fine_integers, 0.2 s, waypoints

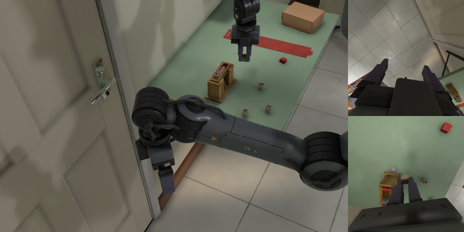R 145 -519 908, 0 0 -100, -90 44 0, 17. L 563 -14 1054, 0 0 -100, 0 -100 0, 94. Base. Camera 616 544 1806, -12 -69 -72, -96 26 -9
14501,-51917,90756,-16650,26624,14,1700,56339,-1388,105369,-31416,2,0,9400,0,0,0

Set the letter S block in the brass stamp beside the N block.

16271,-51919,94044,-24688,19448,5,0,56348,-1380,105379,-31416,1,0,9400,-4,-42,0
